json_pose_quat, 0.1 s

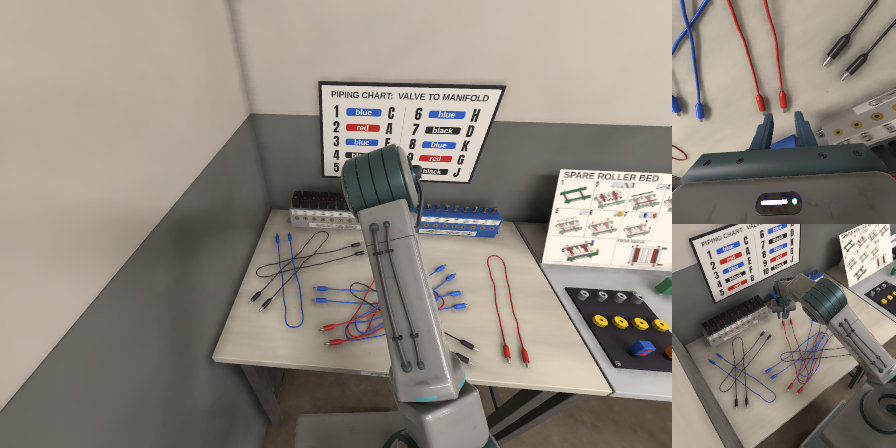R 657 -60 70, 16 -11 -98, 58 82 0, 30. Base. Camera 7 148 706, 75 -2 -66, -2 -100 0
{"arm": {"position": [0.657, -0.060, 0.070], "rotation": [0.095, 0.300, 0.949, -0.029], "gripper": 0.030}, "base": [0.000, 0.000, 0.000]}

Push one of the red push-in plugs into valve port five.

{"arm": {"position": [0.654, -0.058, 0.042], "rotation": [0.094, 0.296, 0.950, -0.029], "gripper": 0.028}}
